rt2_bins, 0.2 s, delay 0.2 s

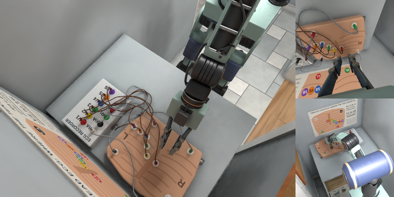R 689 125 162, 60 5 -80, -8 100 1, 26. Base. Camera 800 171 828, -28 -28 -92, -61 79 -5

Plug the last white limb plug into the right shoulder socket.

0 108 97 131 127 127 124 208 128 128 128
